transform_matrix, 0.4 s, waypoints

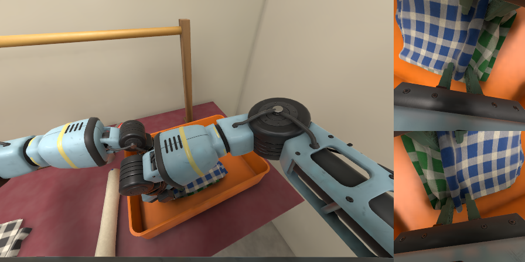R 376 73 840, 20 -30 -93, 38 -85 36, 26. L 475 113 842, 9 -35 -93, -38 85 -36, 26. Base. Head 0 45. Camera 195 1 1314, 71 0 -70, 0 -100 0
right matrix: 0.905 0.378 0.195 0.376 0.422 -0.855 -0.302 0.073 0.053 0.356 -0.933 0.840; gripper: 0.026
left matrix: -0.922 -0.376 0.093 0.475 -0.384 0.853 -0.353 0.113 0.053 -0.361 -0.931 0.842; gripper: 0.026
base: 0.000 0.000 0.000
head: 0.001 0.782

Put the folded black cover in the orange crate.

right matrix: 0.907 0.388 0.164 0.369 0.418 -0.878 -0.232 0.090 0.054 0.279 -0.959 0.844
left matrix: -0.922 -0.382 0.060 0.468 -0.383 0.882 -0.276 0.130 0.053 -0.277 -0.959 0.847
